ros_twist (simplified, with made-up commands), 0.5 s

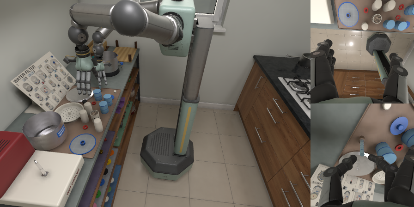R 595 -7 961, 13 11 -98, -64 76 0, 25, tips 0 -22 145, 23 101 131, 0 21 146, -23 102 129. L 435 401 1221, 0 0 -100, 0 -100 0, 126, tips 0 76 145, 23 -74 147, 0 -74 147, -23 -74 147. Base. Camera 48 1078 1723, 7 -75 -66, -99 -12 3

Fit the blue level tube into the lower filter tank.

right_twist: {linear: {x: 0.001, y: 0.001, z: -0.033}, angular: {x: 0.00, y: 0.00, z: 0.00}}
right_gripper: {position: 0.024}
right_thumb: {thumb_x: 0.000, thumb_y: 0.005, thumb_z: 0.000}
right_index: {index_x: 0.000, index_y: 0.000, index_z: 0.000}
right_middle: {middle_x: 0.000, middle_y: 0.000, middle_z: 0.000}
right_ring: {ring_x: 0.000, ring_y: 0.000, ring_z: 0.000}
left_twist: {linear: {x: 0.000, y: 0.000, z: 0.000}, angular: {x: 0.00, y: 0.00, z: 0.00}}
left_gripper: {position: 0.126}
left_thumb: {thumb_x: 0.000, thumb_y: 0.000, thumb_z: 0.000}
left_index: {index_x: 0.000, index_y: 0.000, index_z: 0.000}
left_middle: {middle_x: 0.000, middle_y: 0.000, middle_z: 0.000}
left_ring: {ring_x: 0.000, ring_y: 0.000, ring_z: 0.000}
cmd_vel: {linear: {x: 0.000, y: 0.000}, angular: {z: 0.000}}
